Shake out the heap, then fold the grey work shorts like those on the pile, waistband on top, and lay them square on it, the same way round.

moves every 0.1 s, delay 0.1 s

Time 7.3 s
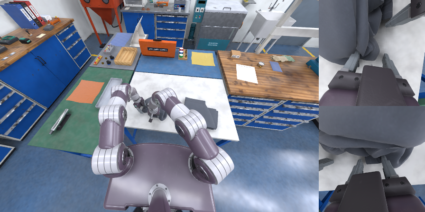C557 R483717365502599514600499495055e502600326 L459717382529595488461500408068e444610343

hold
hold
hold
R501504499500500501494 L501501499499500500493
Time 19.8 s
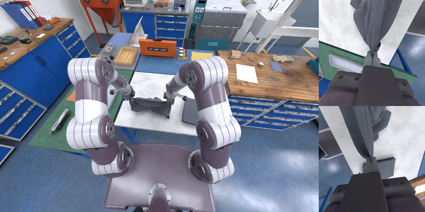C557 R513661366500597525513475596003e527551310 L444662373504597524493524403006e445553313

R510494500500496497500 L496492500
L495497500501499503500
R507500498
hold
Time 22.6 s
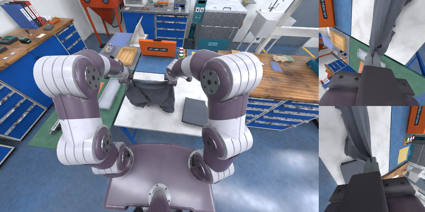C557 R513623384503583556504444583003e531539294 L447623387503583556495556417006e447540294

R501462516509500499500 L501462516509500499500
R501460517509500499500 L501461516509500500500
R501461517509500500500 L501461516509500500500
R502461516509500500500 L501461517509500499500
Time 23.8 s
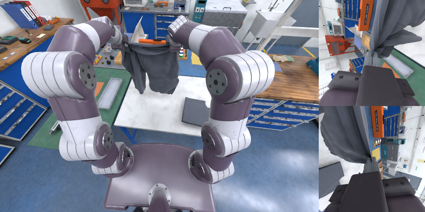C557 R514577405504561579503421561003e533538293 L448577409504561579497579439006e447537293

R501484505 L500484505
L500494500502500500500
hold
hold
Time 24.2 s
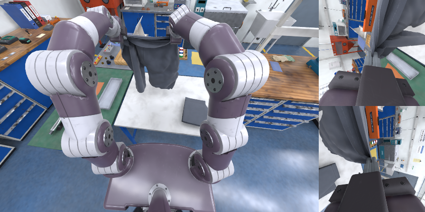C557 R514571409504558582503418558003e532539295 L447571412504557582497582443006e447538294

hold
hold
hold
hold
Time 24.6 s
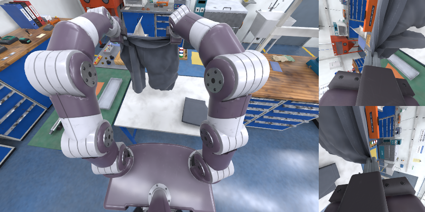C557 R514571409504558582503418558003e532539295 L447571412504557582497582443006e447538295

hold
hold
hold
hold
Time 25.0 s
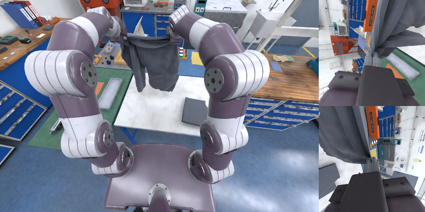C557 R514571409504558582503418558003e532539295 L447571412504557582497582443006e447538295

hold
hold
hold
hold
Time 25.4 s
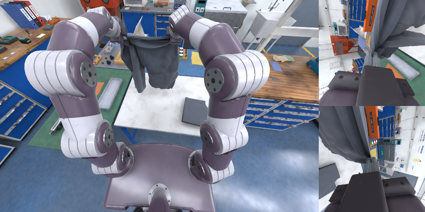C557 R514571409504558582503418558003e532539295 L447571412504557582497582443006e447538295

hold
hold
hold
hold
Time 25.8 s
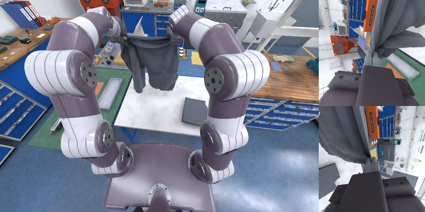C557 R514571409504558582503418558003e532539295 L447571412504557582497582443006e447538295

hold
hold
hold
hold
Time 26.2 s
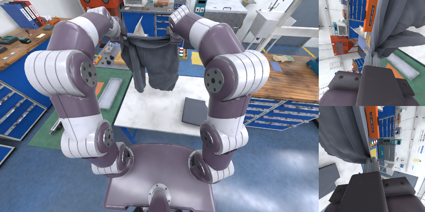C557 R514571409504558582503418558003e532539295 L447571412504557582497582443006e447538295

hold
hold
hold
hold
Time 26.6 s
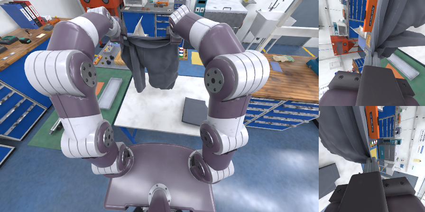C557 R514571409504558582503418558003e532539295 L447571412504557582497582443006e447538295

hold
hold
hold
hold
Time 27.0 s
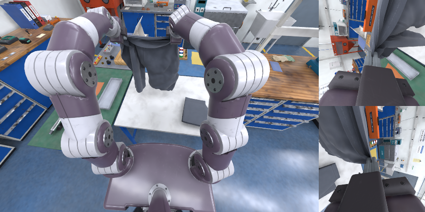C557 R514571409504558582503418558003e532539295 L447571412504557582497582443006e447538295

hold
hold
hold
hold
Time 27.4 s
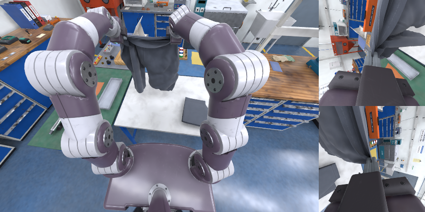C557 R514571409504558582503418558003e532539295 L447571412504557582497582443006e447538295

hold
hold
hold
hold
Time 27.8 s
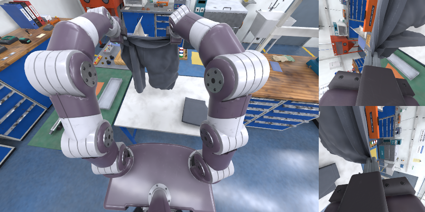C557 R514571409504558582503418558003e532539295 L447571412504557582497582443006e447538295

hold
hold
hold
hold
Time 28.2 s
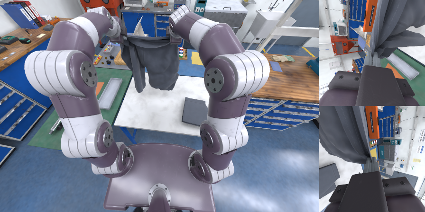C557 R514571409504558582503418558003e532539295 L447571412504557582497582443006e447538295

hold
hold
hold
hold
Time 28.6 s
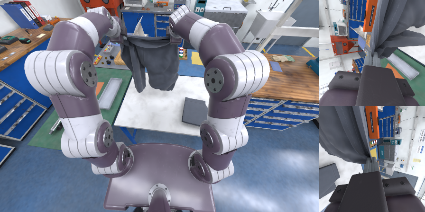C557 R514571409504558582503418558003e532539295 L447571412504557582497582443006e447538295

hold
hold
hold
hold
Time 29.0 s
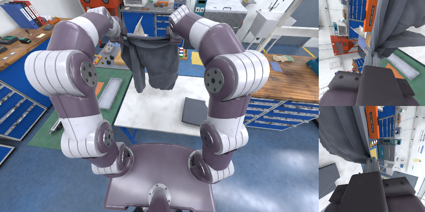C557 R514571409504558582503418558003e532539295 L447571412504557582497582443006e447538295

hold
hold
hold
hold
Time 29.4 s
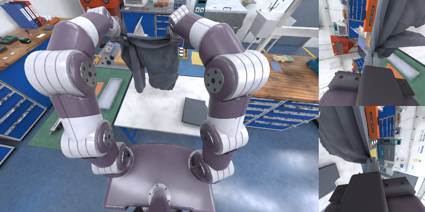C557 R514571409504558582503418558003e532539295 L447571412504557582497582443006e447538295

hold
hold
hold
hold
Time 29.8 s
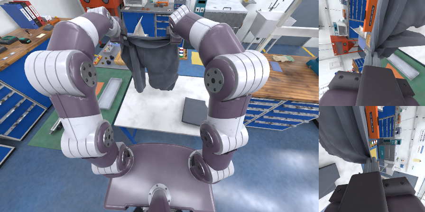C557 R514571409504558582503418558003e532539295 L447571412504557582497582443006e447538295

hold
hold
hold
hold
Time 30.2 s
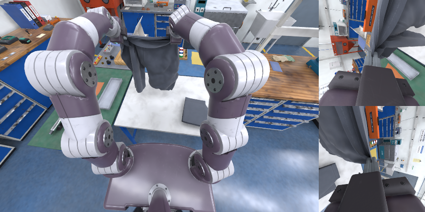C557 R514571409504558582503418558003e532539295 L447571412504557582497582443006e447538295

R500497499502500499500 L502503498500500496500
R499495499503500498500 L504508498499500493500
R497494499502500497500 L502511498498500491500
R497493500502500496500 L500513498498501490500
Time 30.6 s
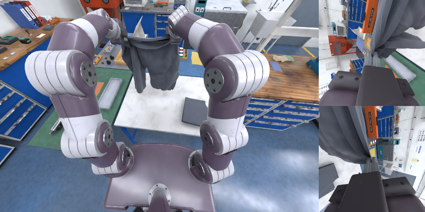C557 R513569409506556583500417556003e532539295 L448574412509559580504581441006e446538295

R496492500503500496500 L500516498498501489500
R496492500504500496500 L501518497497501487500
R496492500504499496500 L503520496497501486500
R496491500503499495500 L505522496497501486500
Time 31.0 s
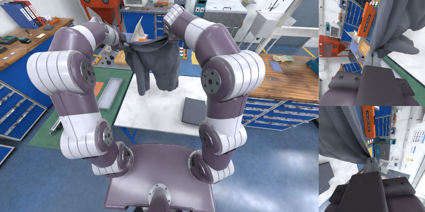C557 R512567409508552585496415553003e531539295 L448581411520559578516576438006e445539297

R496490500503499495500 L507524496496501485500
R495490500504499495500 L510525497496501485500
R496491500504500495500 L512525497497501485500
R496490500504500495500 L515524496497501484500
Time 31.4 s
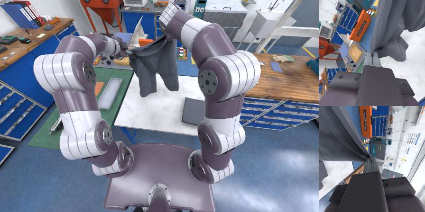C557 R509563410511548587488414549003e529539295 L452593411534558574531567433006e443542300

R495489500504499495500 L518523495496501484500
R495489500504499495500 L520522496496501484500e498508512
R496490500504499494500 L521519496496501484500e499508512
R496491501504499494500 L522517496496501484500e499510512
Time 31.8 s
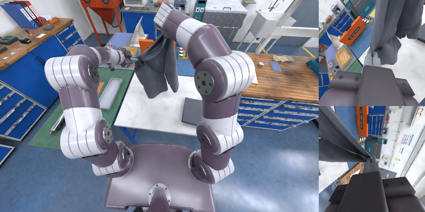C557 R507560411514542590480413544003e527540296 L460605409550552570546552428006e442547306

R496491501504500495500 L522514497496501485500e500510512
R496490500504500496500 L522511497497501486500
R495490499503499496500 L521509497497501486500
R496491499503499495500 L519506497497501487500
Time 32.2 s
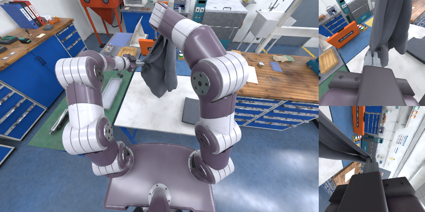C557 R504556412516537592473412540003e525541296 L470611408561543566555536425006e442551310

R497492500503499496500 L518504497497501488500
R497493500503499496500 L516503497498501489500
R498494499503500497500 L514502498498501490500
R498494499502500497500 L511500498498500492500
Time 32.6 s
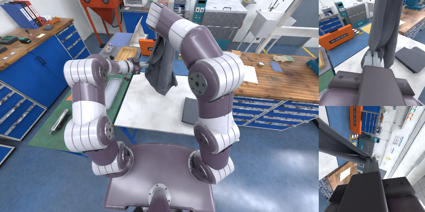C557 R503554412517533593468413537003e524541297 L476613408568536564559525423006e443554312

L506499498499500496500
hold
hold
hold
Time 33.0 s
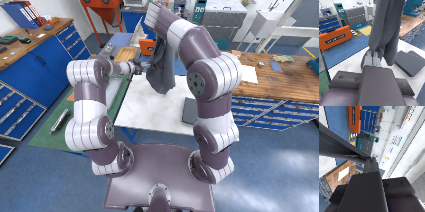C557 R502553412518532593467413536003e524542297 L478613408570533563560520423006e443555313

hold
hold
hold
hold
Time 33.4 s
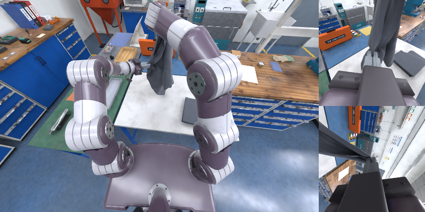C557 R502553412518532593467413536003e524542297 L478613408570533563560521423006e443555313

hold
hold
hold
hold
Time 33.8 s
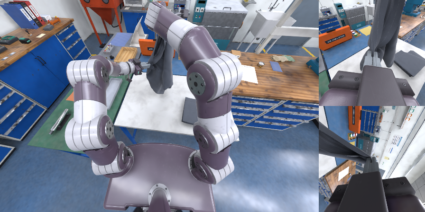C557 R502553412518532593467413536003e524542297 L478613408570533563560521423006e443555313

hold
hold
hold
hold
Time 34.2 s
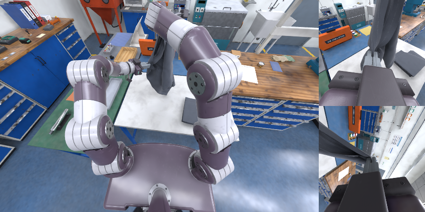C557 R502553412518532593467413536003e524542297 L478613408570533563560521423006e443555313

hold
hold
hold
hold
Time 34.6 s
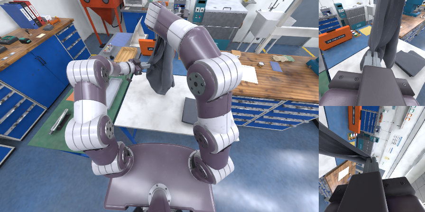C557 R502553412518532593467413536003e524542297 L478613408570533563560521423006e443555313

hold
hold
hold
hold
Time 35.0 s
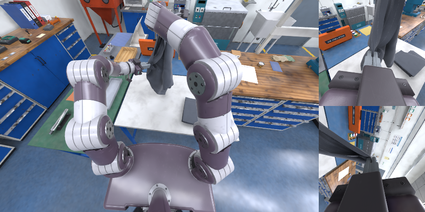C557 R502553412518532593467413536003e524542297 L478613408570533563560521423006e443555313

hold
hold
hold
hold
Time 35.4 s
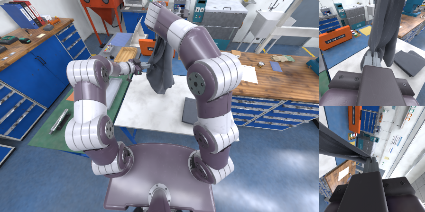C557 R502553412518532593467413536003e524542297 L478613408570533563560521423006e443555313

hold
hold
hold
hold
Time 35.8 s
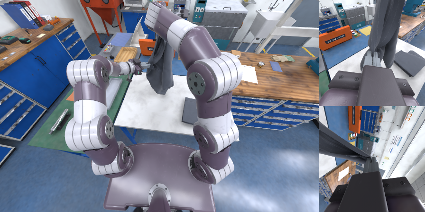C557 R502553412518532593467413536003e524542297 L478613408570533563560521423006e443555313

hold
hold
hold
hold
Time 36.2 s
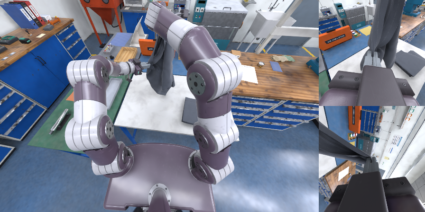C557 R502553412518532593467413536003e524542297 L478613408570533563560521423006e443555313

hold
hold
hold
hold
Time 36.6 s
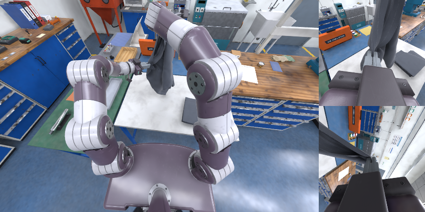C557 R502553412518532593467413536003e524542297 L478613408570533563560521423006e443555313

hold
hold
hold
hold
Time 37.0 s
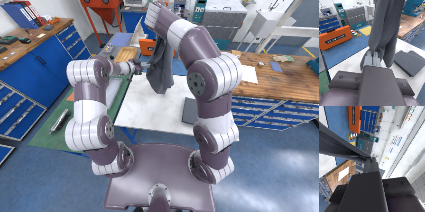C557 R502553412518532593467413536003e524542297 L478613408570533563560521423006e443555313

hold
hold
hold
hold
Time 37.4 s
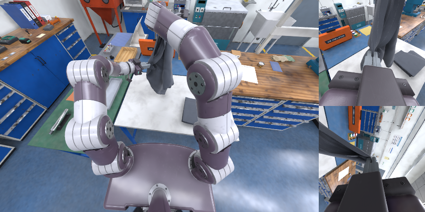C557 R502553412518532593467413536003e524542297 L478613408570533563560521423006e443555313

hold
hold
hold
hold
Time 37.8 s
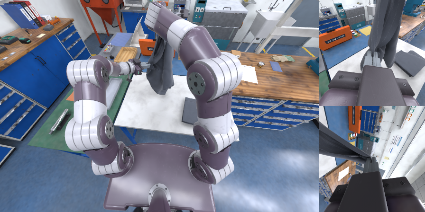C557 R502553412518532593467413536003e524542297 L478613408570533563560521423006e443555313

hold
hold
hold
hold
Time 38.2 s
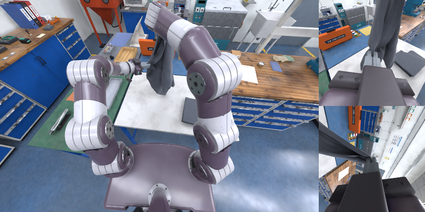C557 R502553412518532593467413536003e524542297 L478613408570533563560521423006e443555313

hold
hold
hold
hold
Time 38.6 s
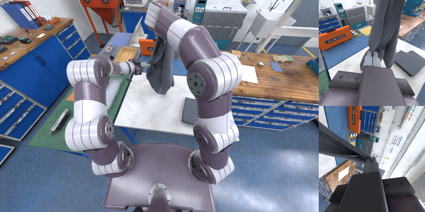C557 R502553412518532593467413536003e524542297 L478613408570533563560521423006e443555313

hold
hold
hold
hold
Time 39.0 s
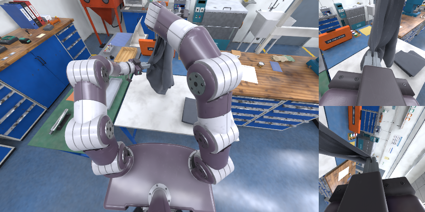C557 R502553412518532593467413536003e524542297 L478613408570533563560521423006e443555313

hold
hold
hold
hold
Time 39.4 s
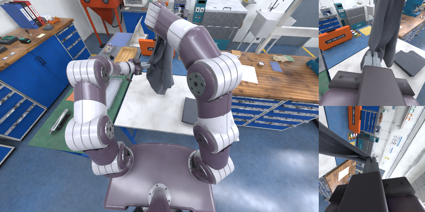C557 R502553412518532593467413536003e524542297 L478613408570533563560521423006e443555313

hold
hold
hold
hold
hold
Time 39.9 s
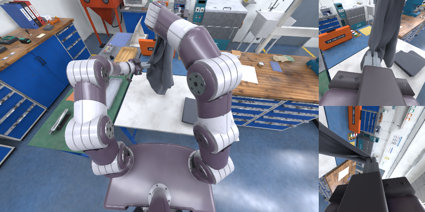C557 R502553412518532593467413536003e524542297 L478613408570533563560521423006e443555313

hold
hold
hold
L501499498500500500514
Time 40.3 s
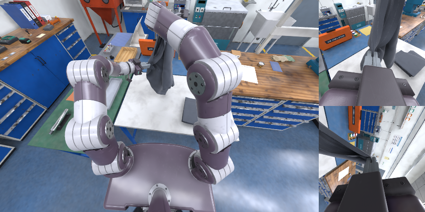C557 R502553412518532593467413536003e524542297 L478613408570533563560521423006e443555313

L501498498500500500526
hold
L500498498500500500523
L499498497
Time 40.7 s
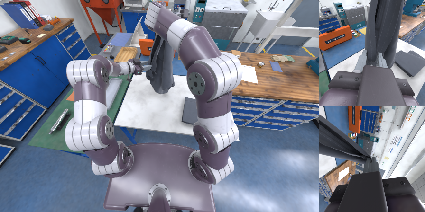C557 R502553412518532593467413536003e524542297 L478613408570533563560520423032e443555313

L498498497500500500515
L498499496
L497501496500500500506
L494504495
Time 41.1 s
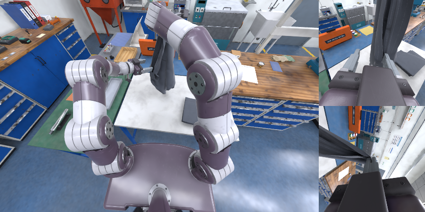C557 R502553412518532593467413536003e524542297 L477612407570533563560520423070e443554313

L492507494500500500505
L491509493
L490511493500500500504
L491511494
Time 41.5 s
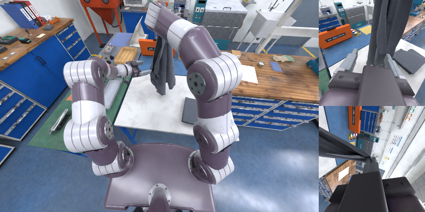C557 R502553412518532593467413536003e524542297 L473616405570533563560520423085e440556313

L493509494
L496505496
L499501498
hold
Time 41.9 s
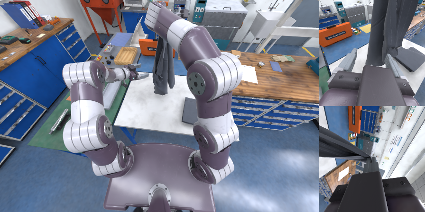C557 R502553412518532593467413536003e524542297 L470620403570533563560520423085e439557313

hold
hold
hold
hold
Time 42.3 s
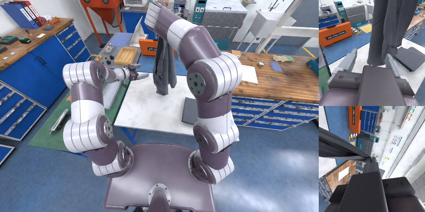C557 R502553412518532593467413536003e524542297 L470620403570533563560520423085e439557313

hold
hold
hold
hold
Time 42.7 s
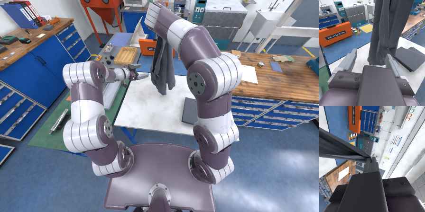C557 R502553412518532593467413536003e524542297 L470620403570533563560520423085e439557313

hold
hold
hold
hold
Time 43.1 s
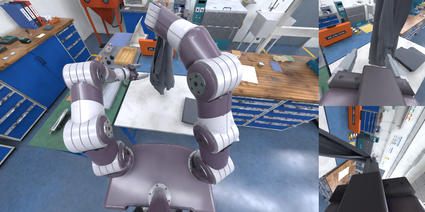C557 R502553412518532593467413536003e524542297 L470620403570533563560520423085e439557313

hold
hold
hold
hold
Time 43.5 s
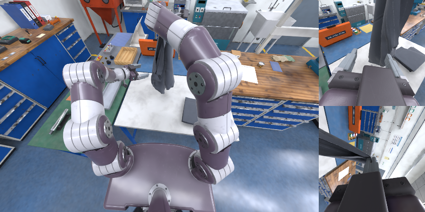C557 R502553412518532593467413536003e524542297 L470620403570533563560520423085e439557313

hold
hold
hold
hold
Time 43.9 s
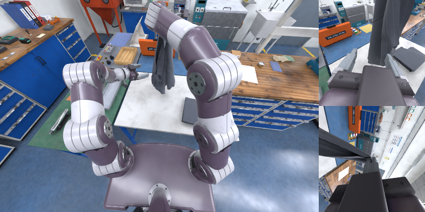C557 R502553412518532593467413536003e524542297 L470620403570533563560520423085e439557313

hold
hold
hold
hold
